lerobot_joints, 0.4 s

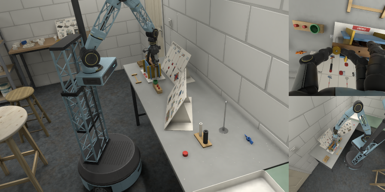R joints -35 33 15 117 -15 32 -63, 458 416 183, 0 0 -100, -53 85 0, 24, tips 0 -25 175, 30 98 175, 0 22 177, -30 98 175. Torso joints 643. Base. Camera 855 -1483 1034, -23 82 -52, 97 21 -11
{"j1.pos": -34.5, "j2.pos": 33.0, "j3.pos": 14.5, "j4.pos": 116.9, "j5.pos": -15.3, "j6.pos": 32.1, "j7.pos": -62.5, "grip.pos": 16, "thumb_x.pos": 0.0, "thumb_y.pos": -25.5, "thumb_z.pos": 175.2, "index_x.pos": 30.3, "index_y.pos": 98.0, "index_z.pos": 174.9, "middle_x.pos": 0.0, "middle_y.pos": 21.7, "middle_z.pos": 177.4, "ring_x.pos": -30.3, "ring_y.pos": 97.9, "ring_z.pos": 174.9, "t1.pos": 643.5, "forward.pos": 0.0, "left.pos": 0.0, "turn_left.pos": 0.0}

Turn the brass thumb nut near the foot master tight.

{"j1.pos": -37.6, "j2.pos": 32.8, "j3.pos": 10.7, "j4.pos": 116.8, "j5.pos": -11.1, "j6.pos": 32.0, "j7.pos": -49.7, "grip.pos": 17, "thumb_x.pos": 0.0, "thumb_y.pos": -26.8, "thumb_z.pos": 175.2, "index_x.pos": 30.3, "index_y.pos": 103.4, "index_z.pos": 172.3, "middle_x.pos": 0.0, "middle_y.pos": 22.7, "middle_z.pos": 177.5, "ring_x.pos": -30.3, "ring_y.pos": 103.3, "ring_z.pos": 172.3, "t1.pos": 643.4, "forward.pos": 0.0, "left.pos": 0.1, "turn_left.pos": 0.0}
